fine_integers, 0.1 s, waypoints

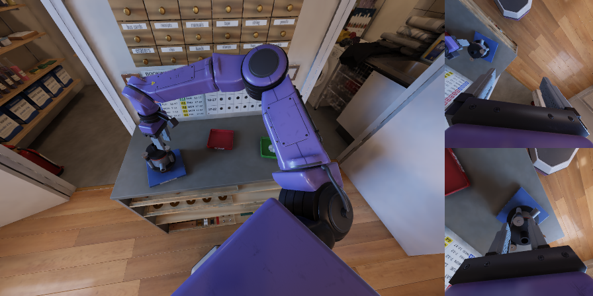R 554 -122 196, 0 0 -100, -58 81 0, 38. L 540 171 484, 0 0 -100, 0 100 0, 94. Base. Head -40 50. Camera 109 -49 630, 49 -41 -77, -64 -77 0
55439,-12225,19571,9575,-29894,39,3834,53960,17123,48388,2,31413,-2,9400,0,0,0,-6967,8801

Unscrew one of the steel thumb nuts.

55452,-12227,16994,9345,-29983,35,3834,54040,17082,48355,1,31415,3,9400,-24,0,1,-6954,8799
